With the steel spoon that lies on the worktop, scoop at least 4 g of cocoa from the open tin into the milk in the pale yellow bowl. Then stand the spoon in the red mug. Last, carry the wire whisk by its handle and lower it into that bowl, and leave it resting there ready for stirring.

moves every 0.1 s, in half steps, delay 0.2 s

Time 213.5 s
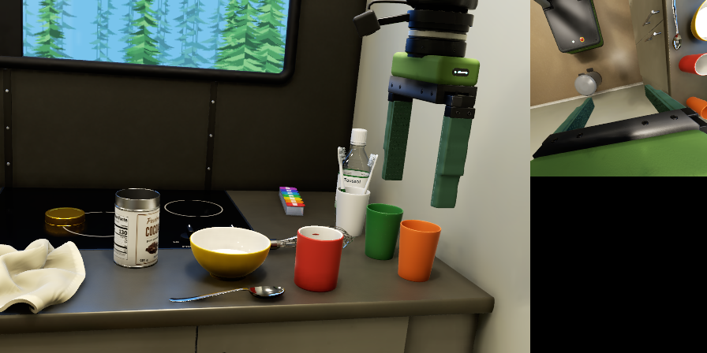C513 R549540421500600500474500597110e533473402

hold
R500500500500498500500
R499500501499494499500
R496500507497488497500
R493500510496482493500
R490498515494472491500
R487498518492464489500
R483496522489454486500
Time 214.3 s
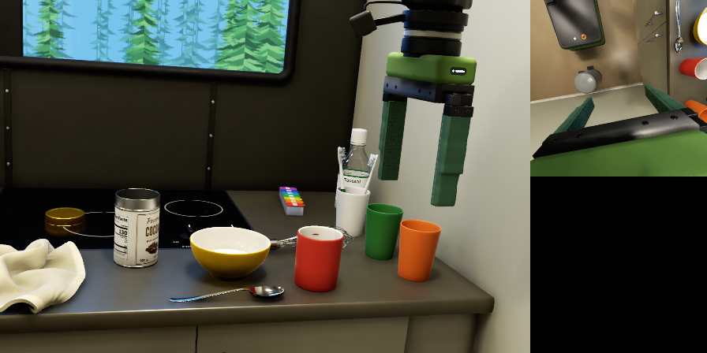C513 R548540422502600499468502595110e531473403

R480496528486446483500
R476492532483440483500
R476490535482436481500
R474488537480436483500
R473486538479434481495
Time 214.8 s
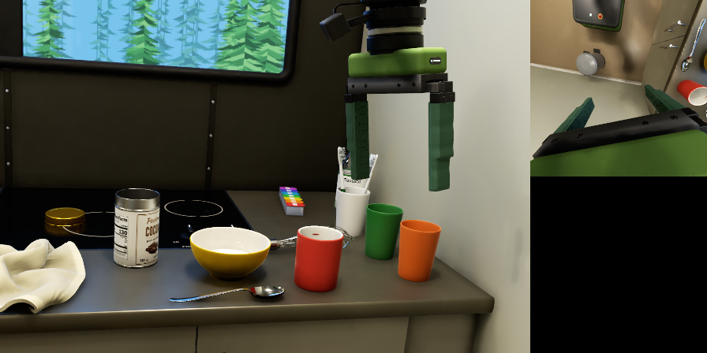C513 R544539427515599492437515576110e521473411

R471482539478436483500
R471480539476436481493
R469478539476436481500
R467476541475436483493
R466474542473438481500
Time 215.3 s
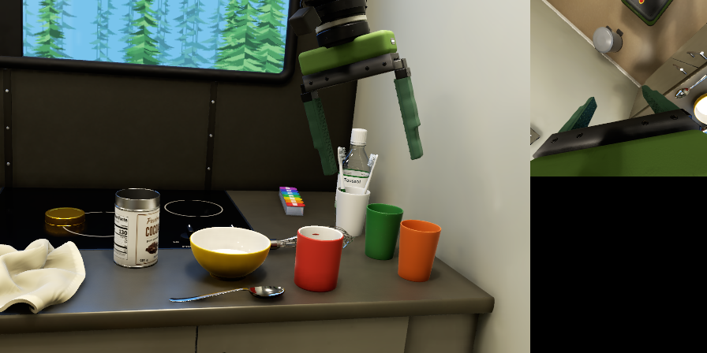C513 R538536436534593488412536532098e505473421

R464472544470438481493
R463470545469440480500
R460468545469440480493
R457466545469440480500
R454464545468442478493
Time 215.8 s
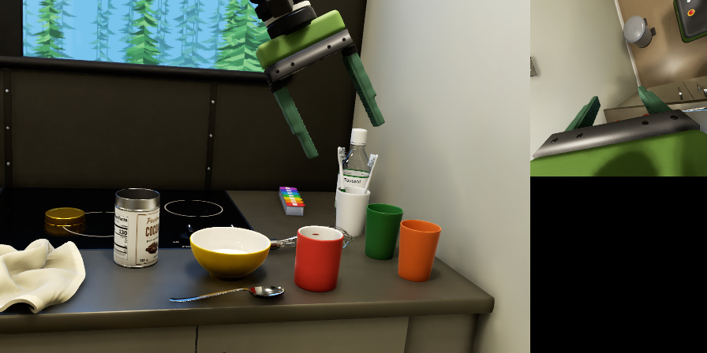C513 R530530445552585490416550478084e487473428

R451460548466442477500
R449458548465444476493
R446458548463444474500
R442456546463446474493
R439454546462446473500
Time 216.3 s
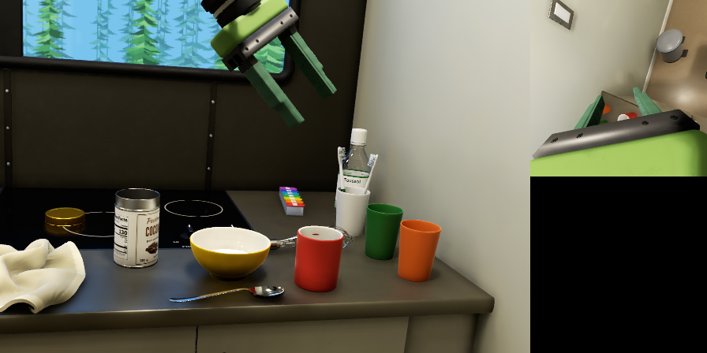C513 R519522456569572498446550432063e469473433

R436452546461448471493
R433452546461450471500
R432452545462452470495
R433452540465458470500
R437456533468464473497
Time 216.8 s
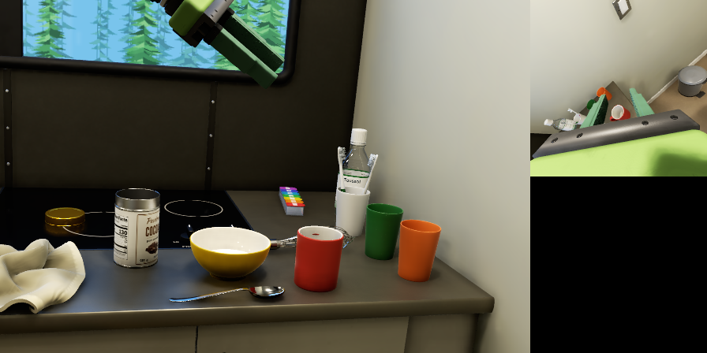C513 R505512466582557510490531405049e450473435

R446464528473470476500
R456470521479476481500
R469478517483482486500
R479484510490488490500
R489490506494494494500
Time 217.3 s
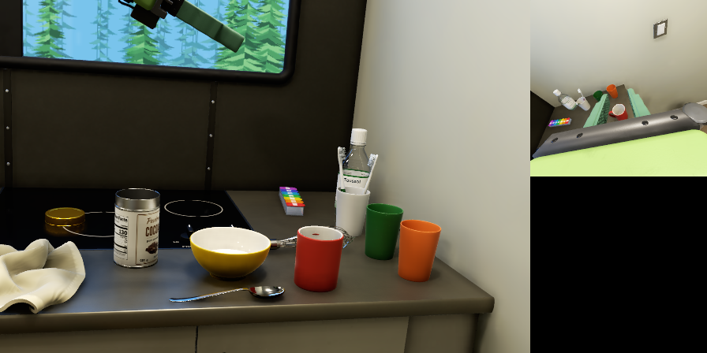C513 R491503474587544521521506402041e435473435

R494496503
hold
hold
hold
hold
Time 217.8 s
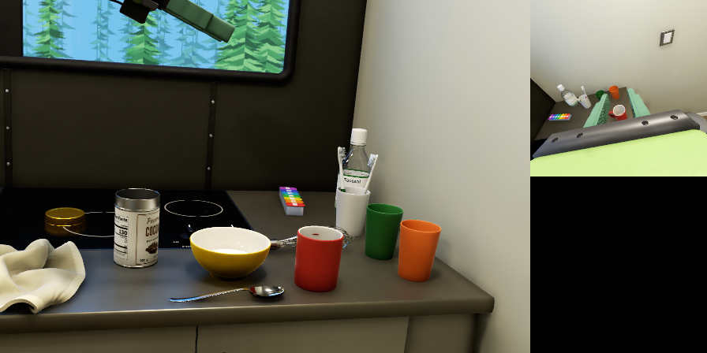C513 R488501475588541524526500403041e432473435

R501504499
R500510500e501510499
R501520501e501520499
R501528501e500528500
R500536500e501536499
R500544500e501542499
R500552500e501548499
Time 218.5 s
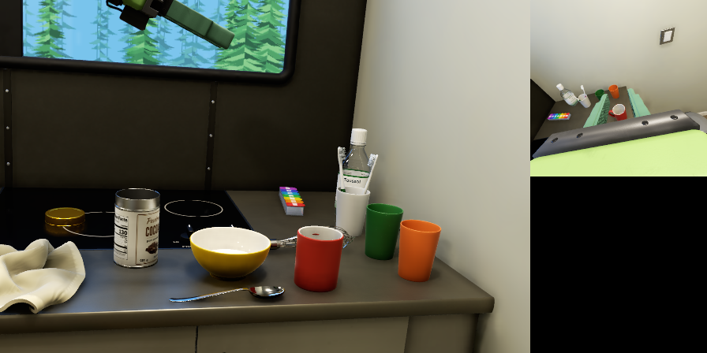C513 R488504475588541524526500403041e432476435

R500560500e503552500
R500566500e504554499
R500564500e504554499
R501562499e503554500
R500558500e501552499
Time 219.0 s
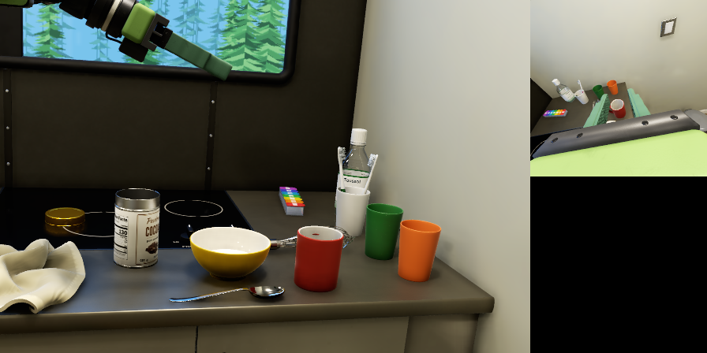C513 R488515475588541524526500403041e432487435

R500560500e501552499
R500558500e501552499
R500558500e501552499
R500556500e501552499
R500558500e501552499
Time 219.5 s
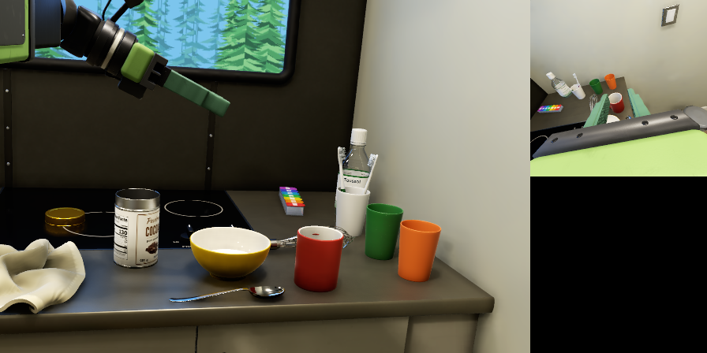C513 R488528475588542524526500403041e432500435

R500558500e501552499
R500560500e501552499
R501560501e501552499
R501560501e501552499
R500560500e501552499
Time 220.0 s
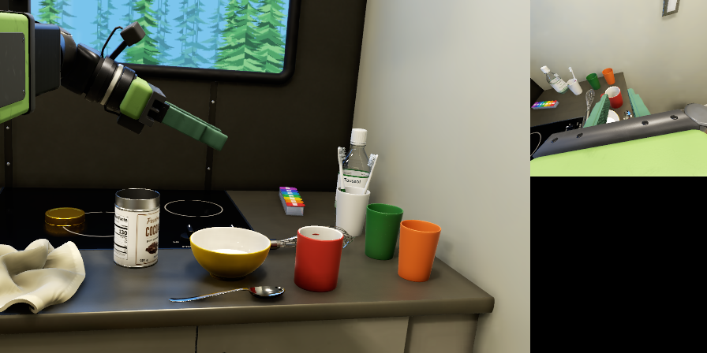C513 R488541475588542524526500403041e432512435

R501560499e501552499
R501556499e500552497
R500558500e501552499
R500558500e500552500
R500558500e500552500
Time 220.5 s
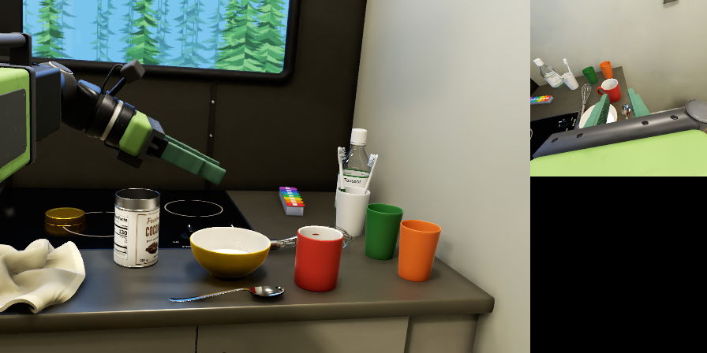C513 R489553475588542523526500403041e432525435

R500556500e501552499
R500558500e501552499
R500558500e501552499
R500558500e501552499
R500558500e501552499
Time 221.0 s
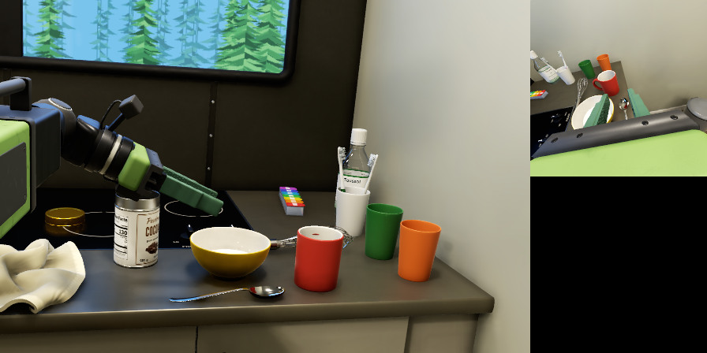C513 R488566475588542524526500403041e432537435

R500558500e501552499
R500558500e501552499
R500558500e501552499
R500556500e501552499
R500550500e499552499
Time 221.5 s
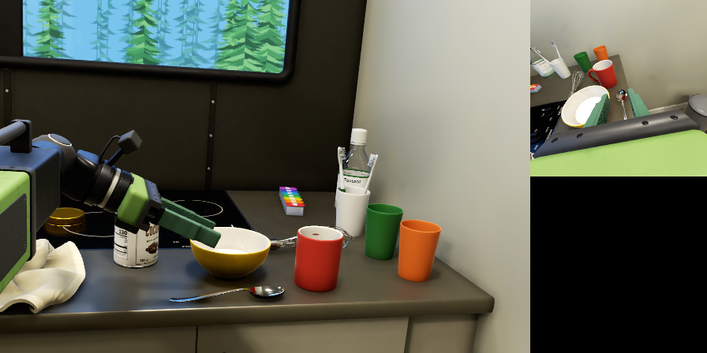C513 R488578475588542524526500403041e432550435

R500542500e499550499
R500532500e499538499
R500522500e501524499
hold
hold
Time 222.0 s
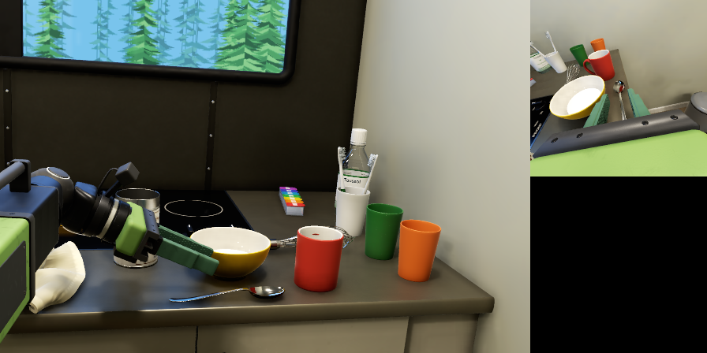C513 R488589475588541524526500403041e432561435

hold
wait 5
R503504500499500501500
R504508501499500504500
R508516503499500507500
R511524503497498511500
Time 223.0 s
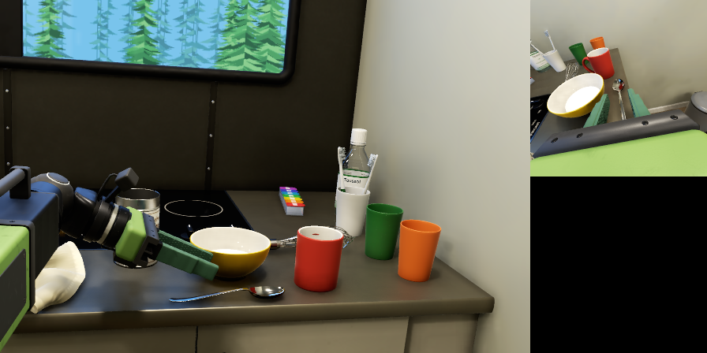C513 R488590475588541524526500403041e432563435

R514534503496498516500
R514540503496500518500
R511540503496500518500
R506534503496500516500
R503524500497500511500
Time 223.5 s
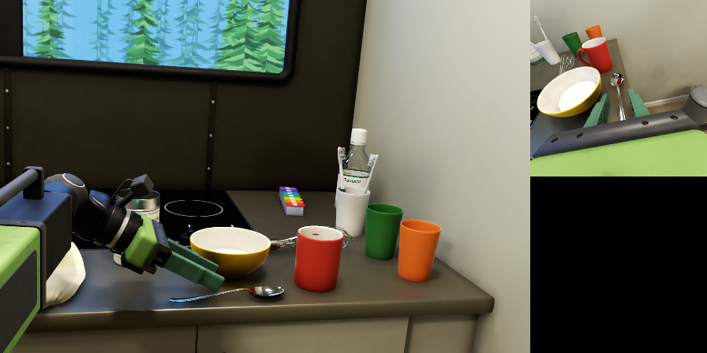C513 R491596476584549523526500404041e436563436

R503516500497500508500
hold
R500504500
R500502500
R500500500500500500460
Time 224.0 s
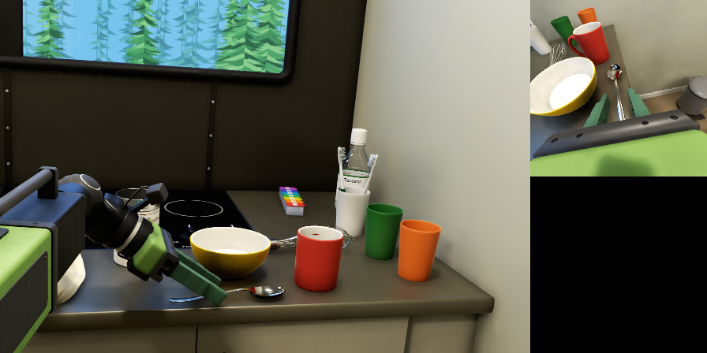C513 R492601476579557522526500404041e440563437

hold
R500500500
hold
hold
hold
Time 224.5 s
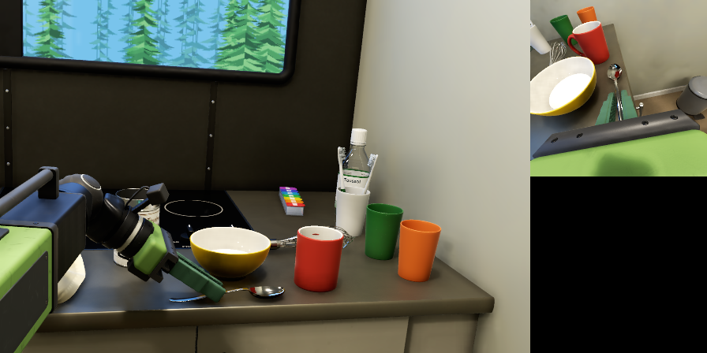C513 R492601476579557522526500404009e440563437

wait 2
R500498500
R500492500e500492500
R500482500e500482500
R500468500e500468500
R500458500e500458500
R500446500e499452499
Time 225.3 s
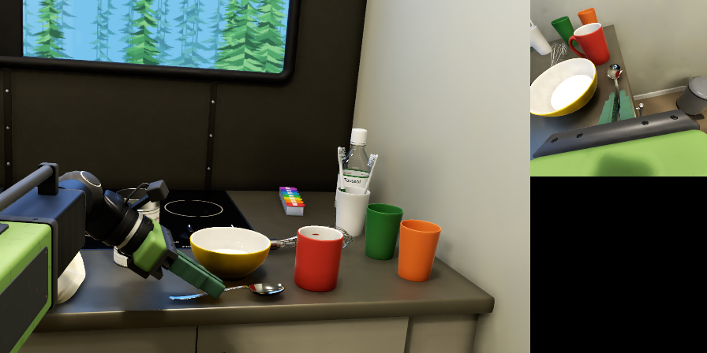C513 R492599476579557522526500404008e440562437

R500438500e496448499
R500434500e496446499
R500436500e499446499
R503438500e499446499
R503440500e500448500
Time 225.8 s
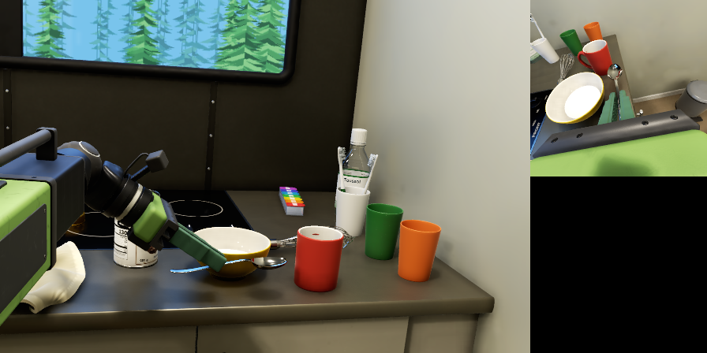C513 R492587476580556522526500404008e439551437

R501442499e500448500
R500438500e499448499
R500438500e497448500
R500440500e497448500
R500442500e500448500
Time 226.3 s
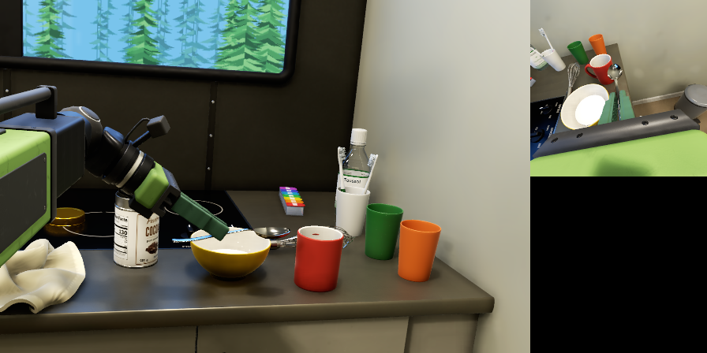C513 R492574476580556522526500404008e439538437

R500442500e500448500
R500442500e500448500
R500440500e500448500
R500440500e500448500
R501440501e500448500
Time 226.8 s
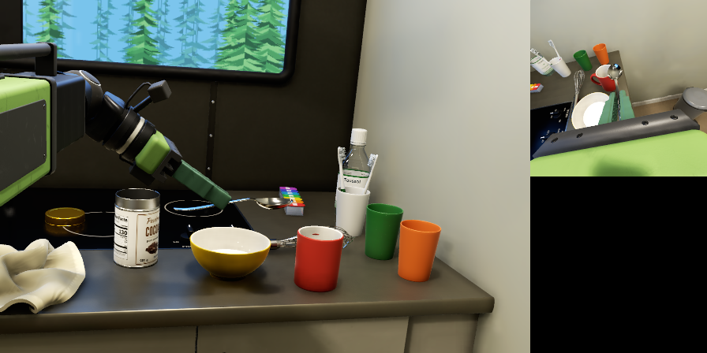C513 R492562476580556522526500404008e439526437

R501440501e500448500
R501440499e500448500
R501442499e499448499
R500444500e500448500
R500450500e503448500
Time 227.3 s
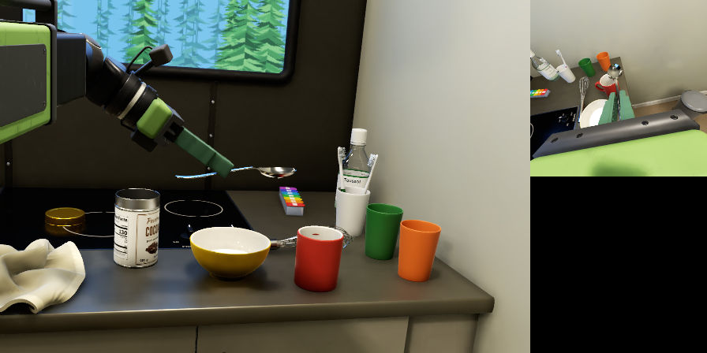C513 R492549476580556522526500404008e439513437

R500460500e504454501
R500472500e503468500
R500486500
hold
hold
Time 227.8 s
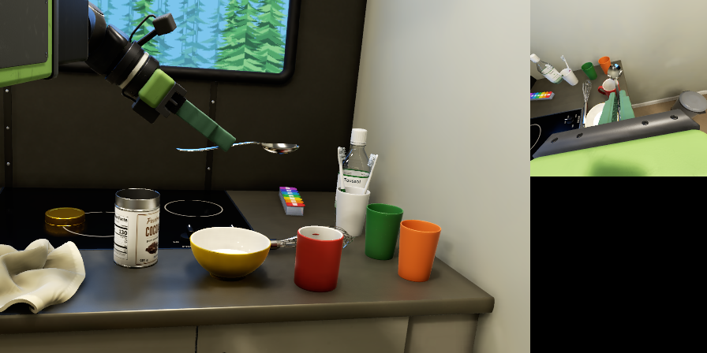C513 R492540476579557522526500404008e440502437

R494502503
R486504508500500503500
R470508515499500504500
R453512521499500507500
R435516528497500508500
R419520537497500511500
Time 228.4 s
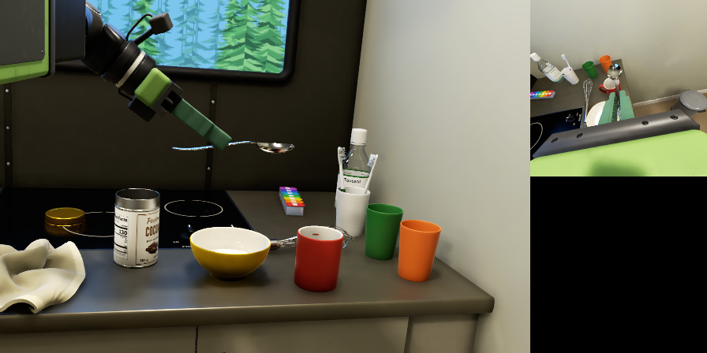C513 R489541478578558521526500404008e438502438

R405524546497500514500
R396528549496500516500
R392528550496500516500
R389528550497500517500
R389528553497500517500
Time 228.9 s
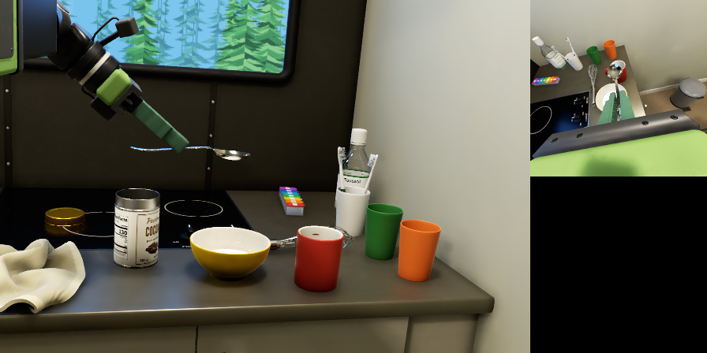C513 R471546486573565520526500403008e425502448

R389528553497500517500
R389526553494500517500
R393526551496500518500
R406532547496500521500
R427538540494500525500
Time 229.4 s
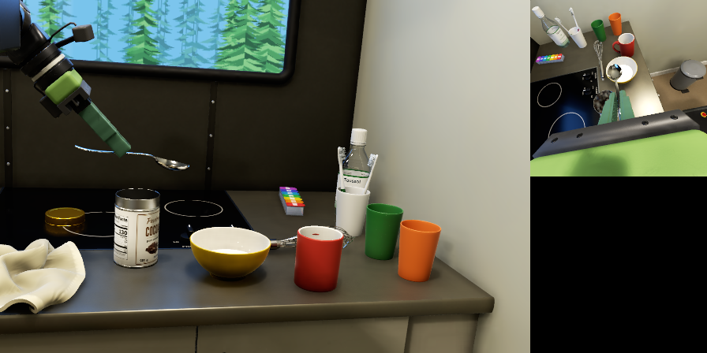C513 R445552498565574517526500403008e408502462

R464546527491500534500
R498548516491500540500
R523546509490500544500
R532540507488500545500
R534534509488500545500
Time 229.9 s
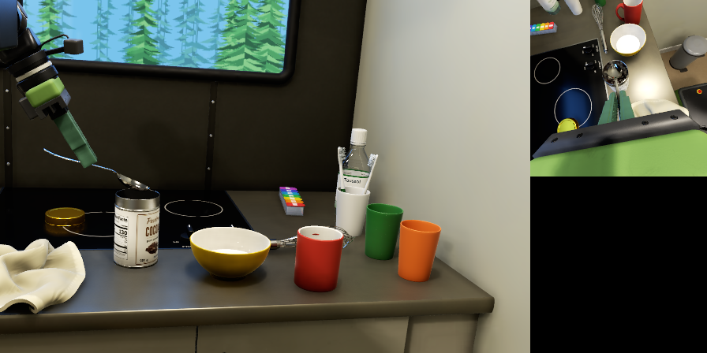C513 R432560506547587512525500403008e406502473

R534528509490500544500
R532520507490500544500
R530512507488500542500
R523506506488500542500
R513498504488500542500
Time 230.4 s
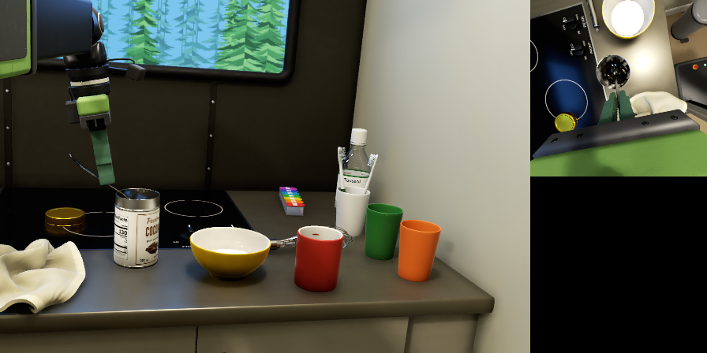C513 R439568507514599504525500403008e431502480

R506490500490500544500
R503484500490500544500
R508478503490500541500
R516474504490500538500
R520474506491500531500
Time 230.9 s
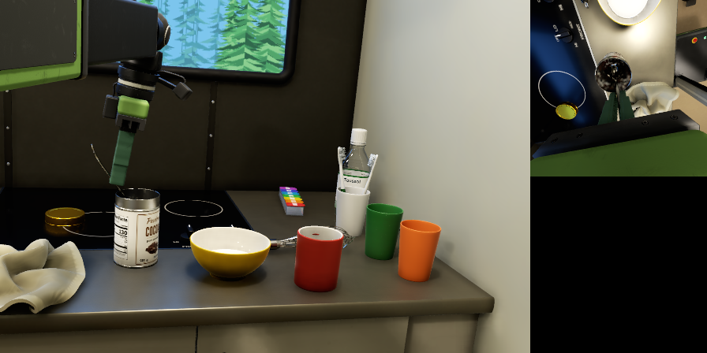C513 R442567508481598495525500403008e454502486

R521476504494500525500
R516482504496500518500
R510488502497500511500
R504494501
hold
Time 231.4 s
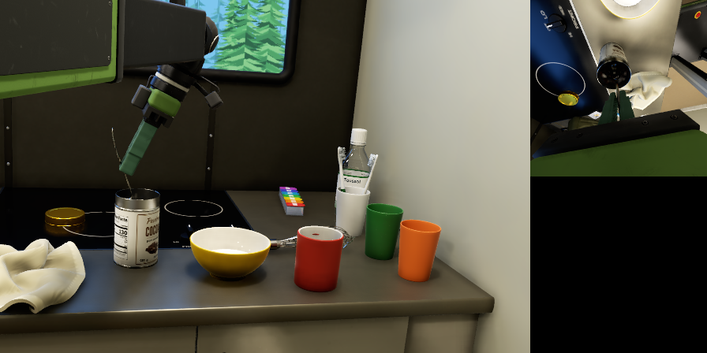C513 R445562509458590489525500403008e470502492

hold
hold
R501510499e501510501
R500526500e501528501
R500544500e500542500
R500552500e501552501
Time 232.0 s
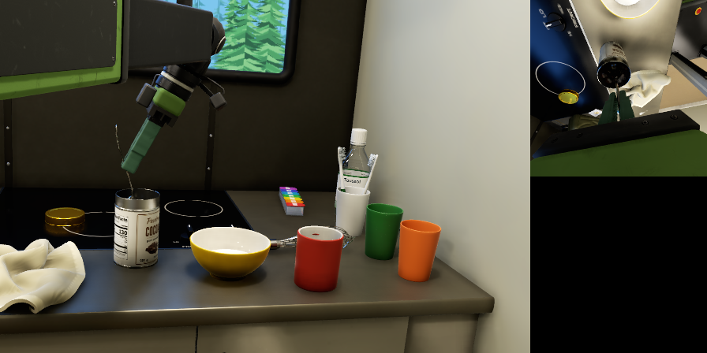C513 R446562509456589489525500403008e472502492

R500548500e501550501
R500532500e501534501
hold
hold
hold
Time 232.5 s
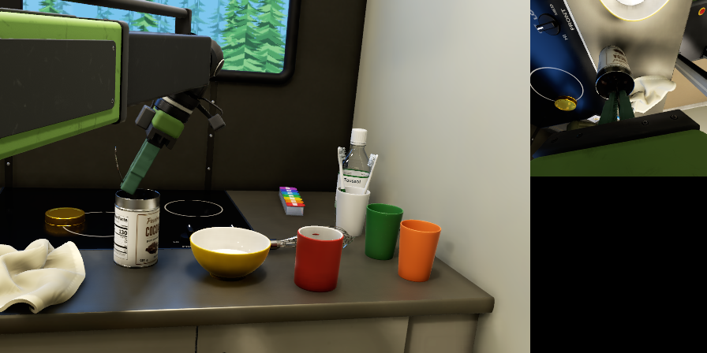C513 R446572509456589489525500403008e472512492

hold
hold
hold
hold
R503502500
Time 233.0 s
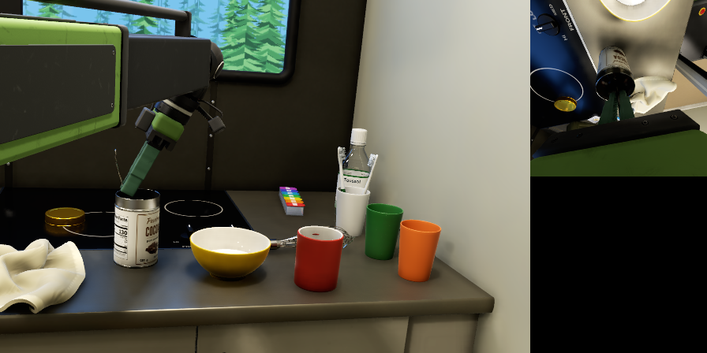C513 R446572509456589489525500403008e472512492

R503504500500500497500
R503508500501500493500
R501512501504500487500
R503516500504500482500
R503518500506500477500
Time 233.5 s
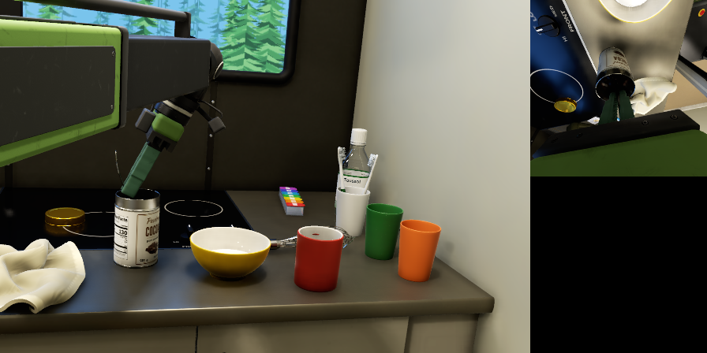C513 R446573509458590489525500403008e471512492

R503518500506500477500
R504516501506500477500
R504512501506500480500
R504510501506500483500
R503506500504500487500
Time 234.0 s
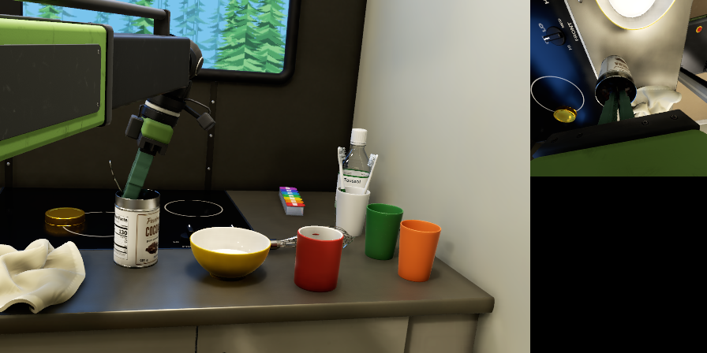C513 R447577509472596493525500403008e463512490

R503504500503500492500
hold
hold
hold
hold
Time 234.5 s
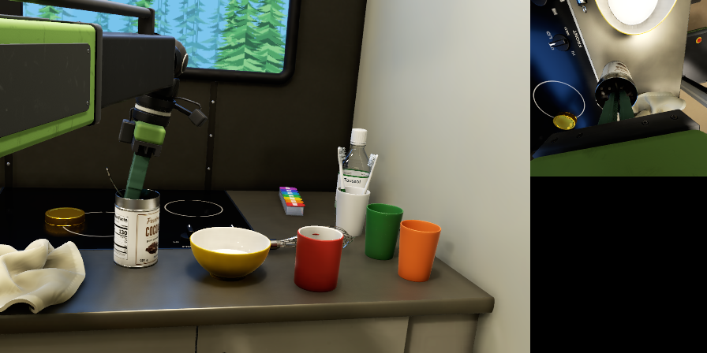C513 R448578510481598496525501403008e458512488

hold
R500496500
R500484500e500484503
R500466500e500468503
R500452500e500454503
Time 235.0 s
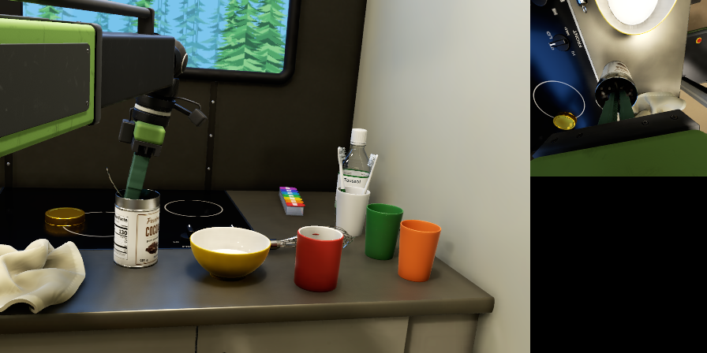C513 R447578510481598496525501403008e458512488

R500448500e500448503
R500456500e500456503
R501472501e500472503
hold
hold
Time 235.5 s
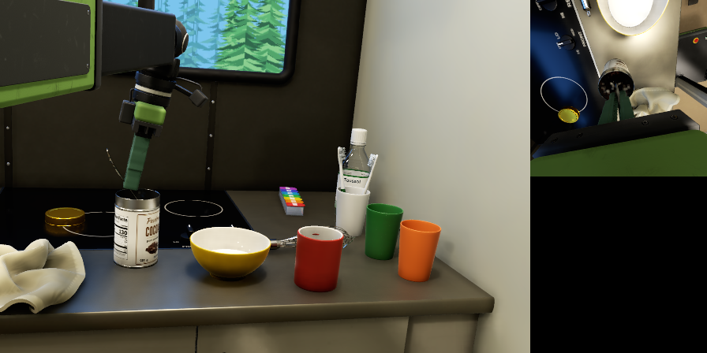C513 R447569510481598496525501403008e458503488

hold
hold
hold
hold
hold
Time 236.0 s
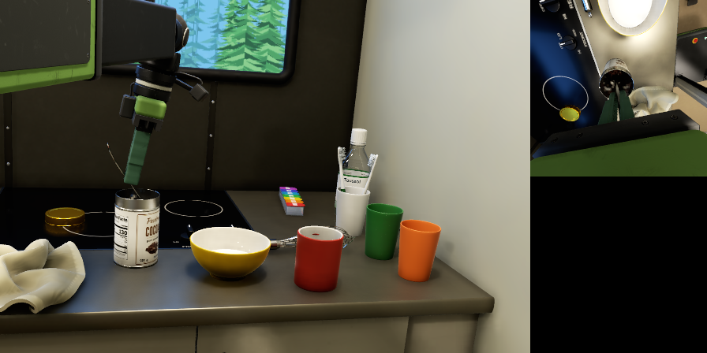C513 R448567510481598496525501403008e458502488

R499500499500500497500
R496502499500500494500
R490504496503500489500
R487506496504500484500
R480506494506500477500
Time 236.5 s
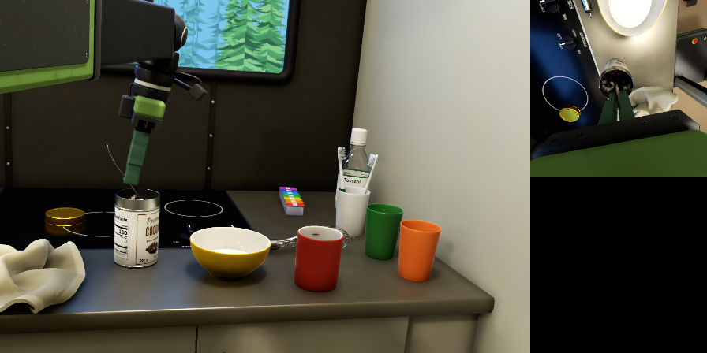C513 R447568510483598496525500403008e457502488

R477504494507500470500
R473502493509500466500
R473496493509500463500
R473490493510500462500
R473486493510500462500
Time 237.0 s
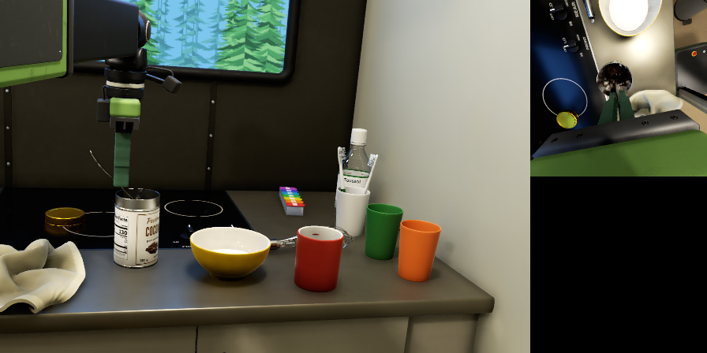C513 R443569508501600500525500403008e443502483

R470480493510500462500
R468474493510500462500
R468470493510500462500
R469464491510500462500
R473460493509500463500
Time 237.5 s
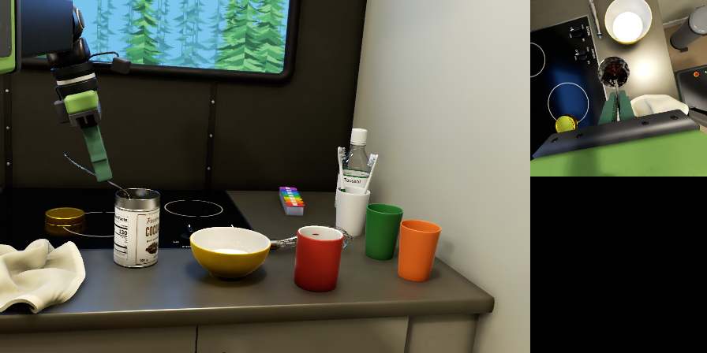C513 R436565507530595508525500403008e420502477

R482456493509500463500
R507454493509504463500
R535454490507506468500
R564462491506510475500
R585474489503512483500
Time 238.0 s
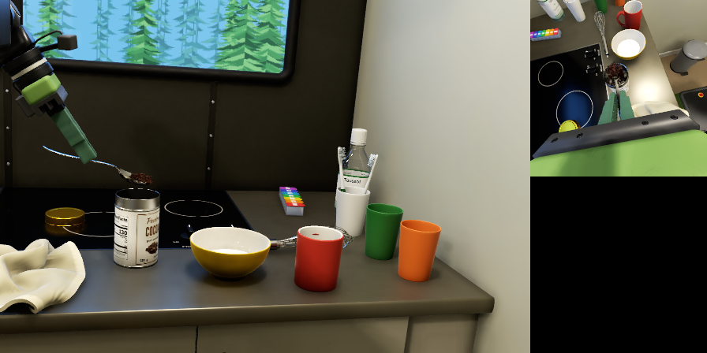C513 R432556505556581515525500403008e401502471

R596486490501512493500
R601496488500512497500
R599500490500512500500
R593500490500512500500
R579500492500510500500
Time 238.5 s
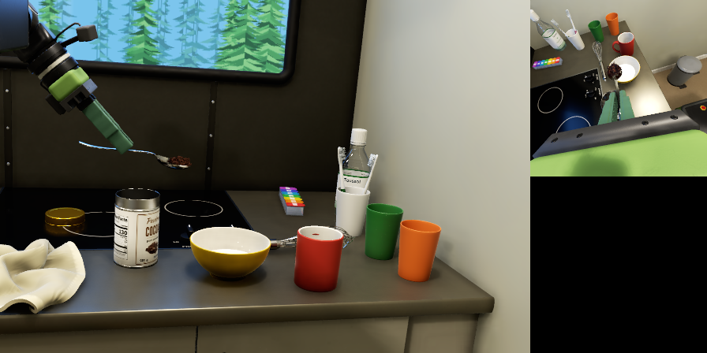C513 R450551503566574511517500401008e410502471

R564500494500508500500
R544500496500506500500
R528500497500504500500
R516500499
hold
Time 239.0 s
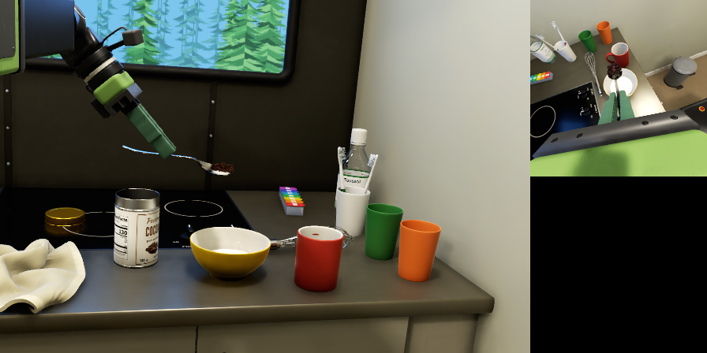C513 R467551501567574506509500400008e425502472

hold
hold
hold
R500504500500500503500
R501510501500500506500
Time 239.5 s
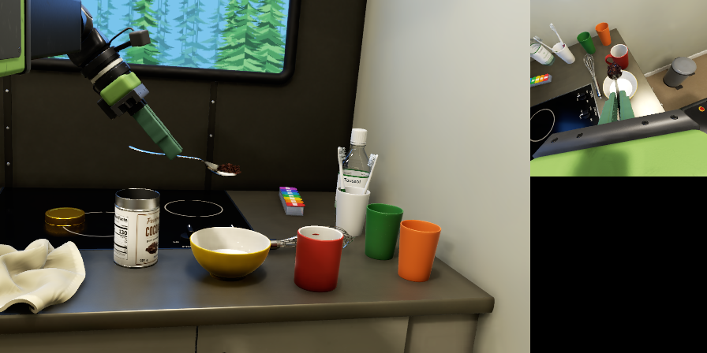C513 R469552501567574506508500400008e427502472

R503520503500502514500
R506530503498502521500
R507542504498504530500
R510546504497504537500
R514548503498504541500
